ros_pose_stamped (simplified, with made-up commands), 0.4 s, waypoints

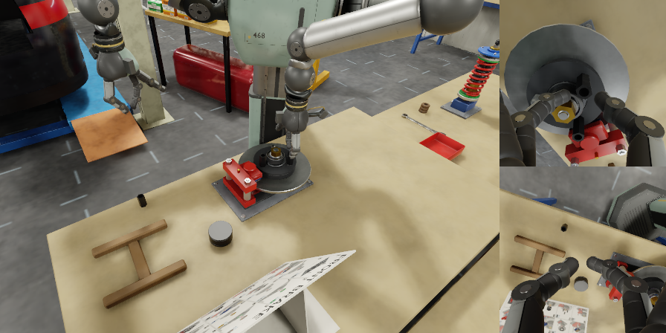R 413 -360 313, 0 0 -100, -91 41 0, 8, tips 0 -14 145, 23 102 129, 0 12 147, -23 102 130. L 321 72 150, 1 1 -100, 97 24 1, 27, tips 0 23 145, 23 -99 132, 0 -22 146, -23 -101 131. Base. Camera 1030 42 707, -74 -10 -67, -14 99 1
right_pose: {position: {x: 0.4134, y: -0.3597, z: 0.3126}, orientation: {x: 0.542, y: -0.840, z: 0.000, w: 0.003}}
right_gripper: {position: 0.0083}
right_thumb: {thumb_x: 0.0000, thumb_y: -0.0139, thumb_z: 0.1450}
right_index: {index_x: 0.0230, index_y: 0.1021, index_z: 0.1293}
right_middle: {middle_x: 0.0000, middle_y: 0.0121, middle_z: 0.1465}
right_ring: {ring_x: -0.0230, ring_y: 0.1016, ring_z: 0.1301}
left_pose: {position: {x: 0.3211, y: 0.0717, z: 0.1499}, orientation: {x: 0.616, y: 0.788, z: 0.007, w: 0.000}}
left_gripper: {position: 0.0273}
left_thumb: {thumb_x: 0.0000, thumb_y: 0.0231, thumb_z: 0.1445}
left_index: {index_x: 0.0230, index_y: -0.0990, index_z: 0.1323}
left_middle: {middle_x: 0.0000, middle_y: -0.0219, middle_z: 0.1464}
left_ring: {ring_x: -0.0230, ring_y: -0.1010, ring_z: 0.1307}
base: {forward: 0.0000, left: 0.0000, turn_left: 0.000}

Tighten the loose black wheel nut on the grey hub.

right_pose: {position: {x: 0.4133, y: -0.3594, z: 0.3127}, orientation: {x: 0.542, y: -0.840, z: 0.000, w: 0.003}}
right_gripper: {position: 0.0086}
right_thumb: {thumb_x: 0.0000, thumb_y: -0.0143, thumb_z: 0.1446}
right_index: {index_x: 0.0230, index_y: 0.1024, index_z: 0.1291}
right_middle: {middle_x: 0.0000, middle_y: 0.0126, middle_z: 0.1467}
right_ring: {ring_x: -0.0230, ring_y: 0.1024, ring_z: 0.1295}
left_pose: {position: {x: 0.3221, y: 0.0710, z: 0.1418}, orientation: {x: 0.218, y: 0.976, z: 0.007, w: 0.003}}
left_gripper: {position: 0.0275}
left_thumb: {thumb_x: 0.0000, thumb_y: 0.0231, thumb_z: 0.1444}
left_index: {index_x: 0.0230, index_y: -0.1028, index_z: 0.1286}
left_middle: {middle_x: 0.0000, middle_y: -0.0214, middle_z: 0.1463}
left_ring: {ring_x: -0.0230, ring_y: -0.1031, ring_z: 0.1286}
base: {forward: 0.0000, left: 0.0001, turn_left: 0.000}
